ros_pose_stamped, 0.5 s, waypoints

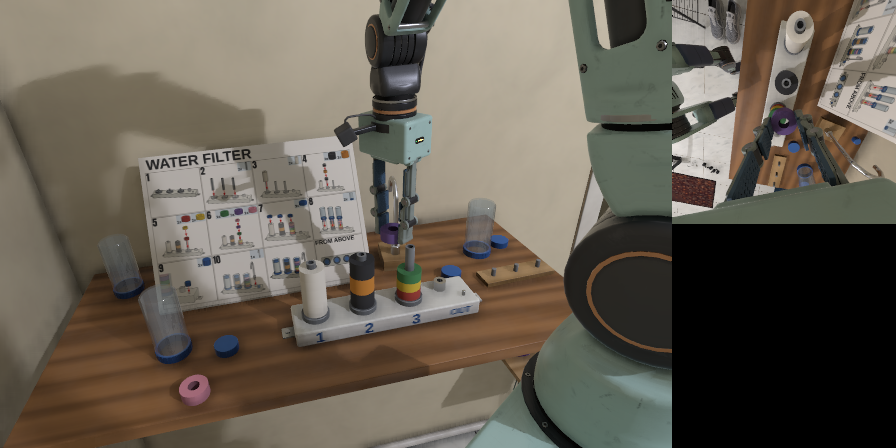R 395 -133 1040, 0 0 -100, 100 -3 0, 38. Base. Camera 0 335 1367, 67 -58 -47, -68 -74 -5
pose: {position: {x: 0.3950, y: -0.1326, z: 1.0396}, orientation: {x: 0.718, y: 0.696, z: -0.002, w: 0.000}}
gripper: {position: 0.0381}
base: {forward: 0.0000, left: 0.0000, turn_left: 0.000}

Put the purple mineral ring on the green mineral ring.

pose: {position: {x: 0.3752, y: -0.1487, z: 1.0345}, orientation: {x: 0.718, y: 0.696, z: -0.002, w: 0.000}}
gripper: {position: 0.0324}
base: {forward: -0.0001, left: -0.0002, turn_left: 0.000}
